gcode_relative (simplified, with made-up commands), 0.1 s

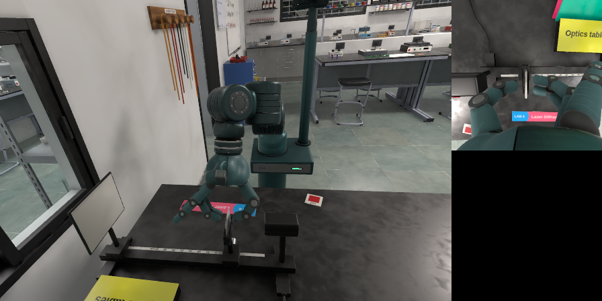R 829 -101 1064, 35 -4 -93, 6 -100 7, 24, tips 0 -24 129, 35 102 130, 12 18 131, -12 18 131, -35 102 130. Camera 1201 -7 1437, -86 -19 -47, -17 98 -9

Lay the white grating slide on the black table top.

G91 G1 X-0.2 Y0.3 Z-2.2 A0.1 B0.0 C-0.4 S15.7
M100 (thumb) 0.0 1.1 0.3
M100 (middle) 0.0 -1.5 0.0
M100 (ring) 0.0 -1.5 0.0
